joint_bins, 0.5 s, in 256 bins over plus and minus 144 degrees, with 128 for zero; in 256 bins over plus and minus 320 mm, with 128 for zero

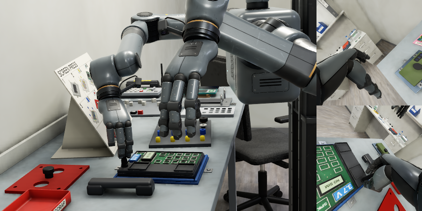R joints 92 23 -85 94 107 -44 -24, 437 207 73, 0 -2 -100, -26 96 -2, 22, tips 16 28 123, 25 66 125, 6 66 124, -13 40 67. L joints -42 61 64 134 53 -105 61, 283 596 249, -2 2 -100, -39 -92 -2, 96, tips 17 13 122, 29 -106 123, 6 -107 125, -18 -107 121. Torso joints 638. Base. Camera 297 1381 460, 4 -97 -23, -100 -2 -6

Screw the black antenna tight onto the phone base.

125 111 139 101 137 95 81 20 128 131 128 128 123 128 128 124 128 128 128 128 128 128 128 128 128 128 128 255 128 128 128 128 128 128 128 128 128 128 128 128 130 128 128 128
